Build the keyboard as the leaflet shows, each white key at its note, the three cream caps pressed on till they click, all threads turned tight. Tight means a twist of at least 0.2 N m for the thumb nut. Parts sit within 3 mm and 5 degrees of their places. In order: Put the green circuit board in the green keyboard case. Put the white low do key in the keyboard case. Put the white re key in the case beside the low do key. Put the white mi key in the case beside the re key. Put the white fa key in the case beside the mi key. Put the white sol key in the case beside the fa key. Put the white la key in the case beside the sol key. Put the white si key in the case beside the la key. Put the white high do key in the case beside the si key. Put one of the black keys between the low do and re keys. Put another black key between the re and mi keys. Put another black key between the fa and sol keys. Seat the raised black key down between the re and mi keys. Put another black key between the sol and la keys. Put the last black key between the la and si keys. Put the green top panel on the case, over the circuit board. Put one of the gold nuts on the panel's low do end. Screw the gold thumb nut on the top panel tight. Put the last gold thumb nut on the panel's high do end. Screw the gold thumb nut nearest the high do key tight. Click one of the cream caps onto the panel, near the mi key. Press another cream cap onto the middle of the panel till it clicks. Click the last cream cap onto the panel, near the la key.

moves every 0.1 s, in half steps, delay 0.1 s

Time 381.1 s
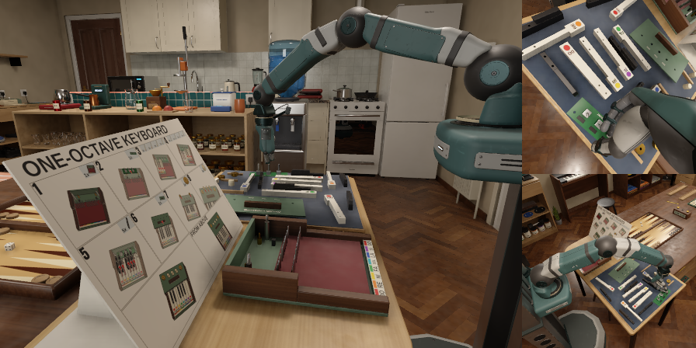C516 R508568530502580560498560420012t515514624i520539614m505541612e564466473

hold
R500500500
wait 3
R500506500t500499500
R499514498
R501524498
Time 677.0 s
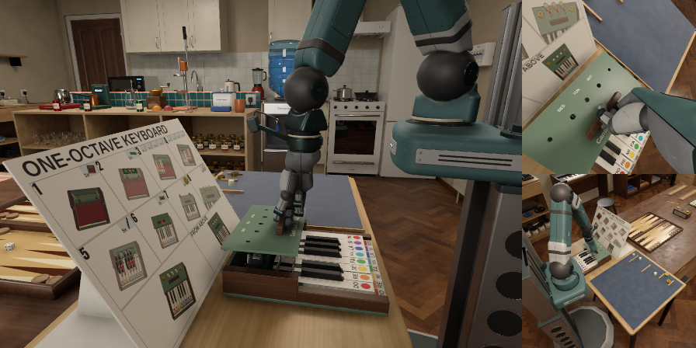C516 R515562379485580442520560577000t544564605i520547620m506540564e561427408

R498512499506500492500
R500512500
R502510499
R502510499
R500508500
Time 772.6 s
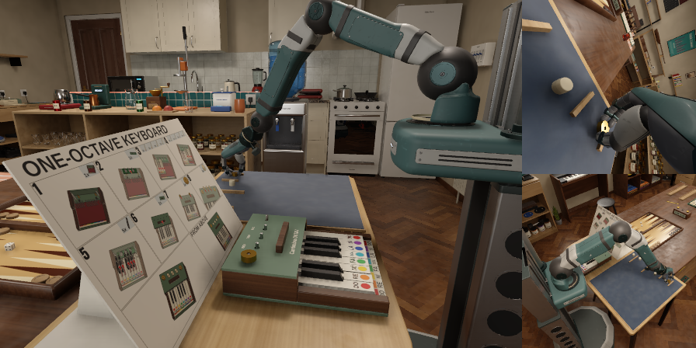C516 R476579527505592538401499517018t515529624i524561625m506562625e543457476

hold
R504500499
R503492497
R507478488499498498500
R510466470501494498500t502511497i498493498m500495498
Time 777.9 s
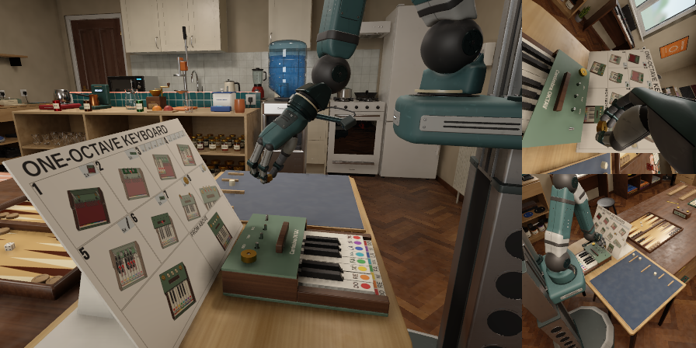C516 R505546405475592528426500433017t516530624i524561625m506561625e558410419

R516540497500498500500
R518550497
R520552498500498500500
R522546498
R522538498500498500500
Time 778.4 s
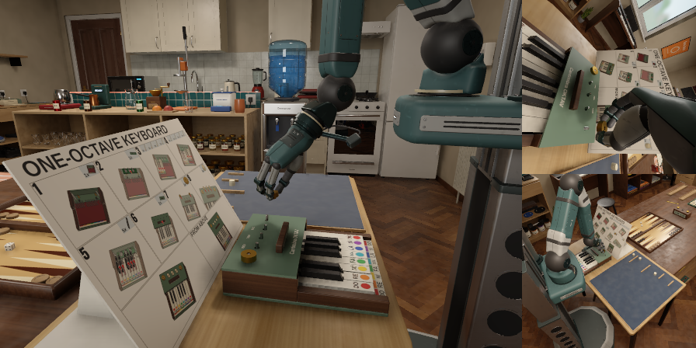C516 R508556405474592528427500432017t516530624i524561625m506561625e549418415

R522530498500498500500
R525524499500498500500
R522520498500498500500
R516514497
R510508499
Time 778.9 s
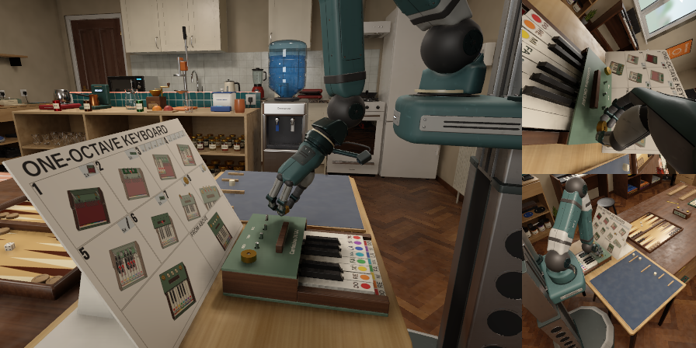C516 R514564405474593527428500431017t516530624i524561625m506561625e542425412

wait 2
R500500500
hold
R500502500
R500502500
R500504500
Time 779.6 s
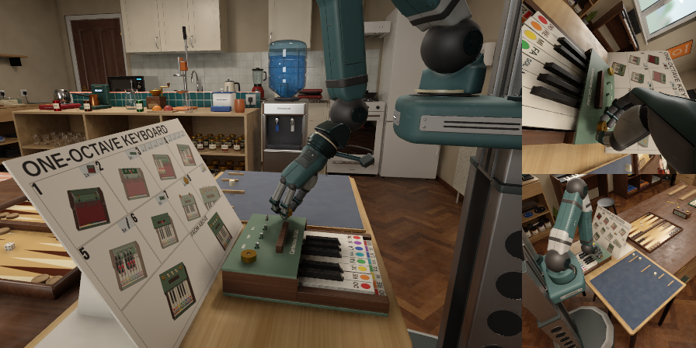C516 R515565405474593527428500430017t516530624i524561625m506561625e541427411

R500506500
R500508500
R500506500
R500504500
hold
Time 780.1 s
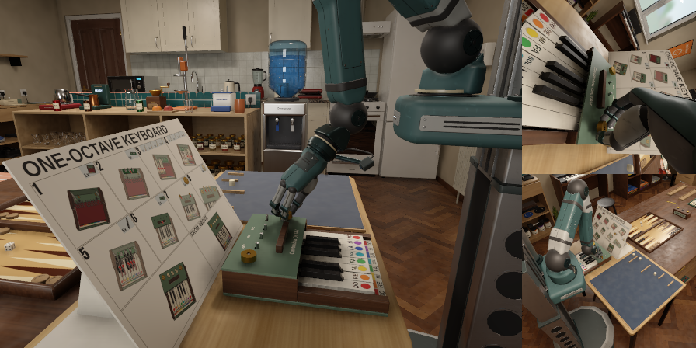C516 R515567405474593527428500430017t516530624i524561625m506561625e540429411

hold
hold
Rt500506498i499496499m500497499
Rt499500500i500499500m500499500
Rt500498500i500502500m500502500
Rt501496500i500504500m500505500
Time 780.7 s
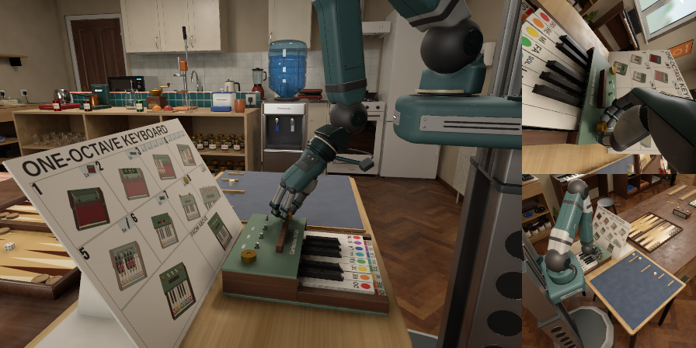C516 R515567405474593527428500430018t515528624i524562626m506561625e540429411

Rt501491500i500511500m500511500
Ri500509500m500509500
Rt500497500
hold
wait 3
R500500500498502499500t499498500i499501500m500502500
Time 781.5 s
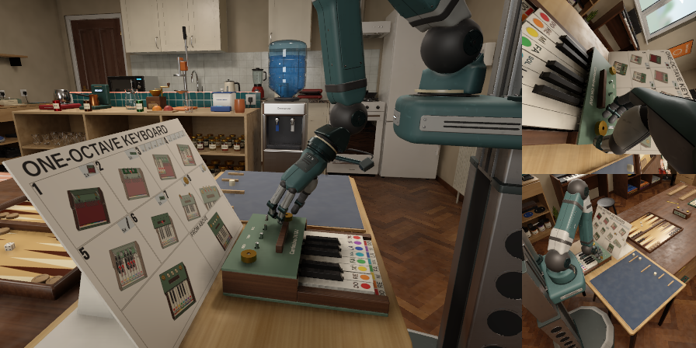C516 R515567405474593527428500430036t516521624i524573626m506572625e540429411

R500500500495506497500
R501498502492512494500i500501500
R499498502488518493500
R499496502485522492500
R499496502485524490500
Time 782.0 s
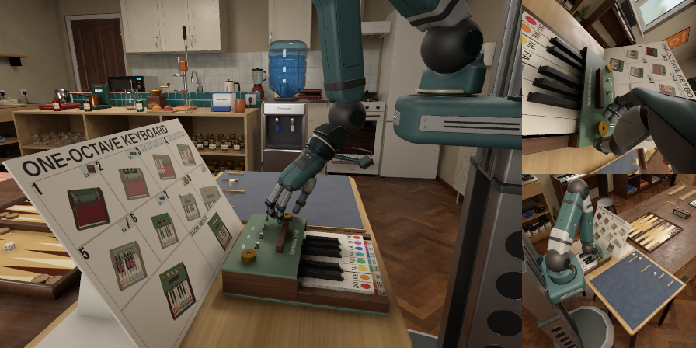C516 R515567405480595523422499438039t515520624i524574626m506574625e540428412

R499498504484526488500
R497498505484528488500
R497498503485526490500
R497498503487522491500
R499498502490516495500
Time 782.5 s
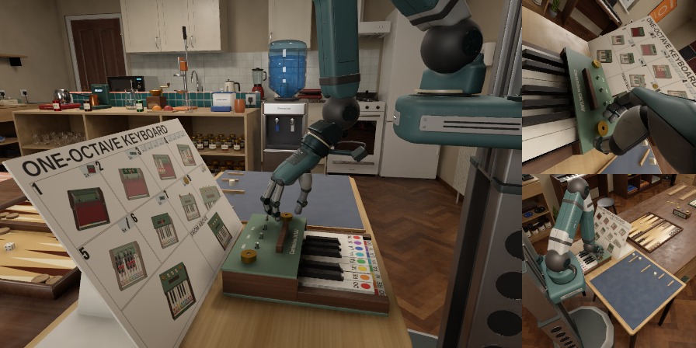C516 R515566405494599512409499458039t515520624i524574626m506574625e541426414

R499498502495510497500
R501500502498504499500
R500500500
R500500500
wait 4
R500504500
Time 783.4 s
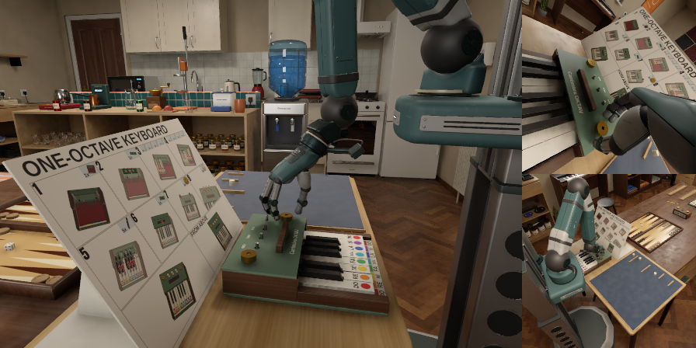C516 R515566405496600508407500463039t515520624i524574626m506574625e542425415

R501510502
R498512501
R498510501
hold
hold
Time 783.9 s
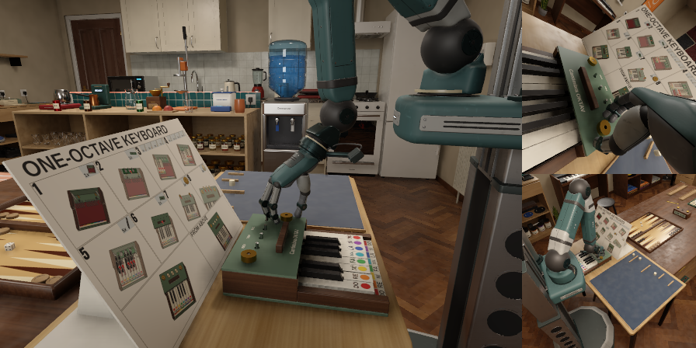C516 R515568405496600508407500463039t515520624i524574626m506574625e540427414

Rt500505500i500494500m500495500
hold
Rt500505500i500494500m500495500
Rt500504500i500494500m500495500
Rt500504500i500494500m500495500
Rt500504500i500493499m500495500
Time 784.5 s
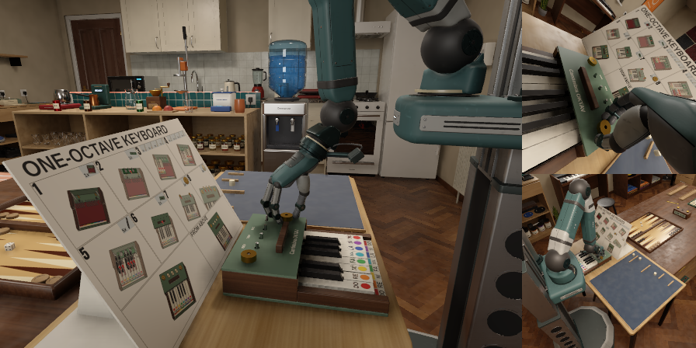C516 R515568405496600508407500463027t515525624i524567626m506568625e540427414

Rt500504500i500493499m500495500
Rt500499500i500498500m500495500
Rt500502500m500499500
Rt501510498i499496499m500498499
Rt502517495i498493497m500495497
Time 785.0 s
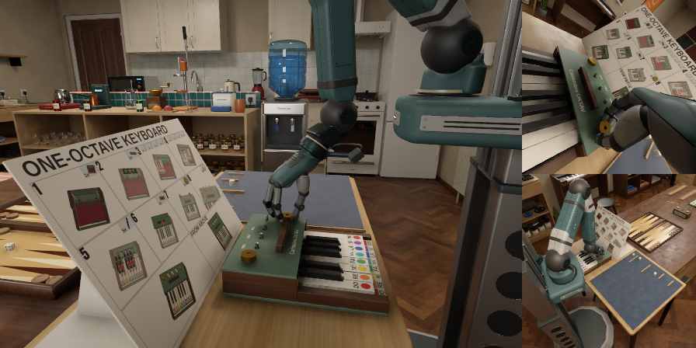C516 R515568405496600508407500463021t515526625i525563626m506562626e540427414

Rt502520494i498490497m500493497
Rm499492496
Ri498489497m499491497
hold
Rm500492497
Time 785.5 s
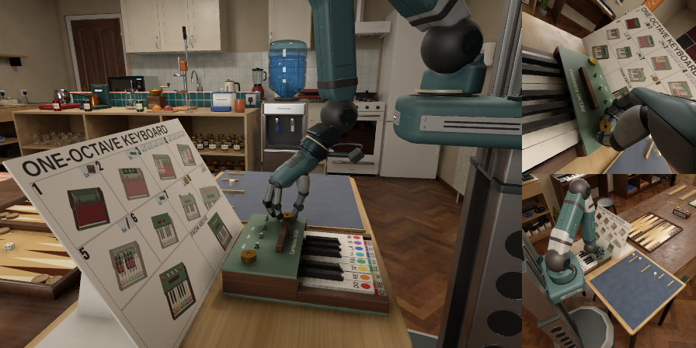C516 R515568405496600508407500463018t515529624i524563626m506562625e540427414

hold
hold
R501496502
R501490502
R496478501
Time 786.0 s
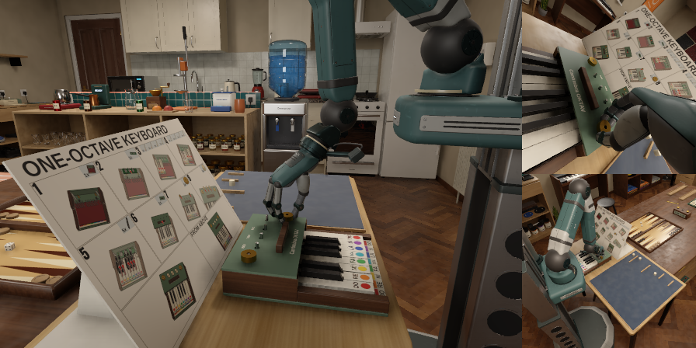C516 R515568405497600508407500463018t515529624i524562626m506561625e540427414

R492470500500502500500
R484472501
R471478502500502500500
R461484503500504500500
R459488501
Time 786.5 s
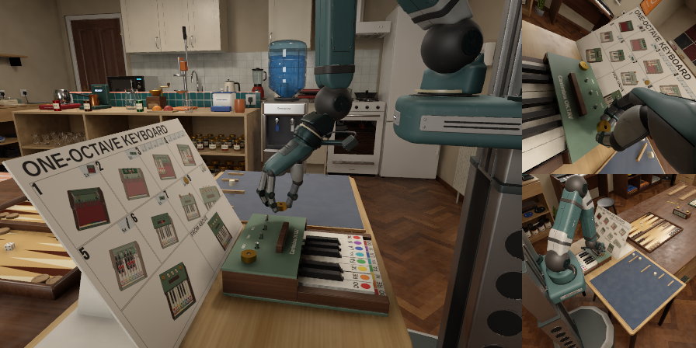C516 R511562405497600508406500465018t515529624i524562626m506561625e545422416

R468492503500502500500
R480494502500502500500
R490496501
hold
hold
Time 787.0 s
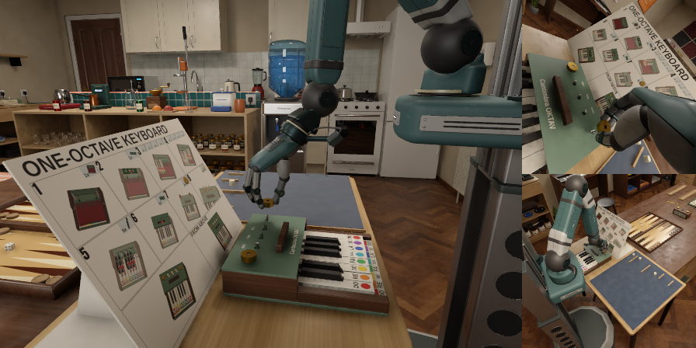C516 R505560406497600508406500466018t515529624i524562626m506561625e546420418

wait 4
R500510500
R500518500
R498522501
R498516501
R500508500
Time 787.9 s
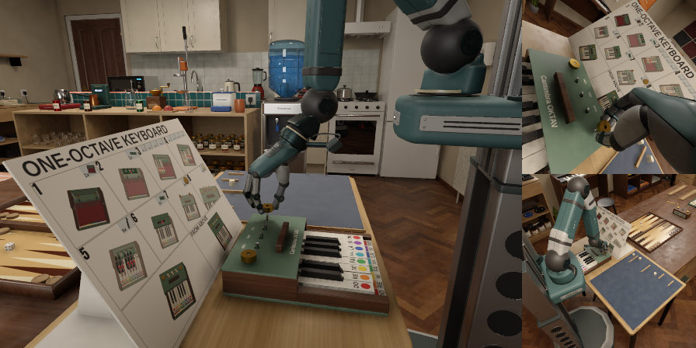C516 R504564406497600508406500466018t515529624i524562626m506561625e543423417

hold
R500500500
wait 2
R501502502
R501506502
R500508500
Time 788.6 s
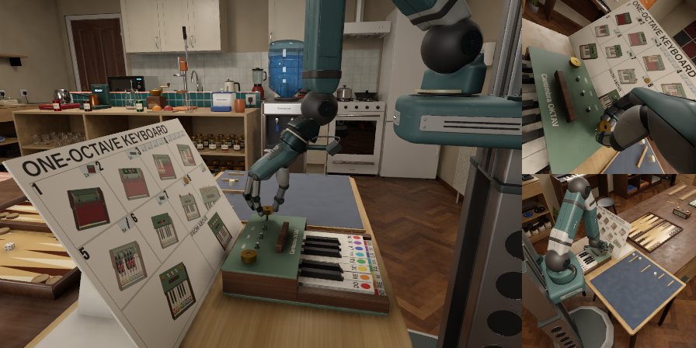C516 R505565406497600508406500466018t515529624i524562626m506561625e542424417

R500510500
R500510500
R500508500
hold
hold
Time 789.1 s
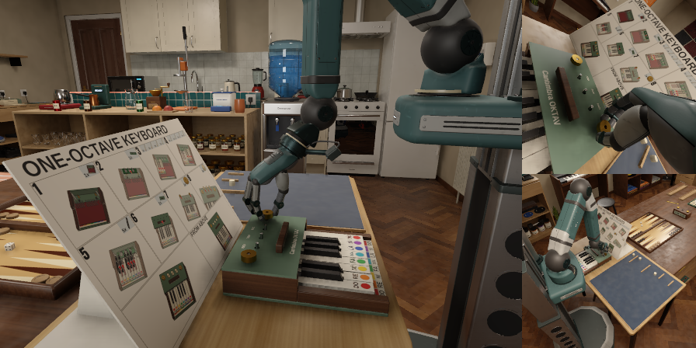C516 R504567406497600508406500466018t515529624i524562626m506561625e540426417

hold
Rt501509497i499494498m500496498
Rt501500500i500500501m500499500
Rt500498500i500502500m500502500
Rt500496500i500504500m500504500
Rt500493500i500509499m500509500
Rm500509500
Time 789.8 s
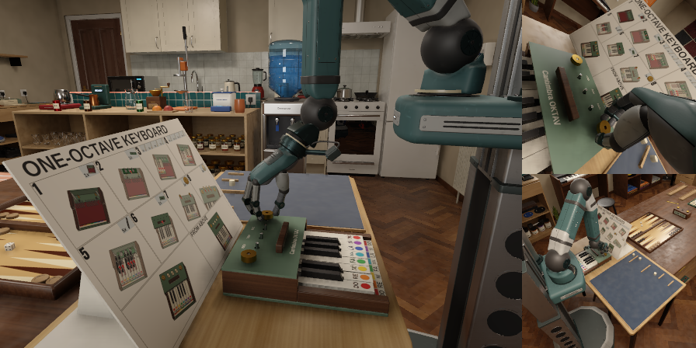C516 R504567406497600508406500466023t514526624i524564626m506564625e540427416

Rt501498500i500505500m500505500
Ri500501500
hold
Rt500501500
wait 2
R501502502495508497500
R499506502491516496500
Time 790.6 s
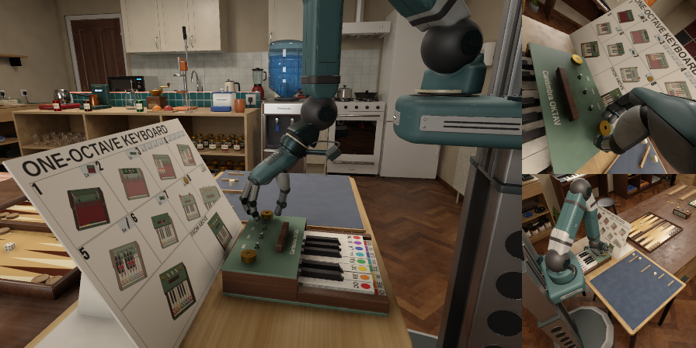C516 R504567406497600508406500467034t515522624i524572626m506572625e540427416

R497506503489518497500
R497506503489518497500
hold
hold
hold
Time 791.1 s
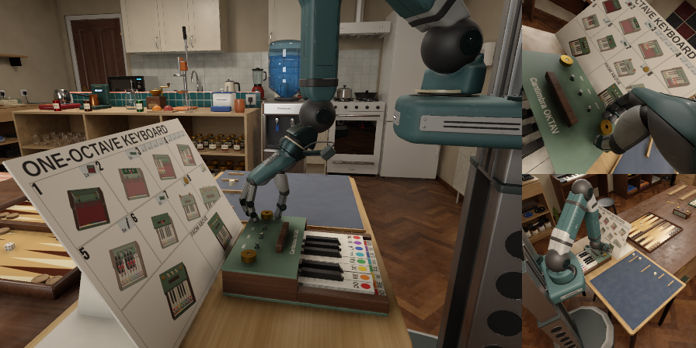C516 R504568406500600500402500479034t515522624i524572626m506572625e539428417

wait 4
R504500484500496500500
R509500473500492500500
R518500484
R524500505500500500500
R516500520498506501500
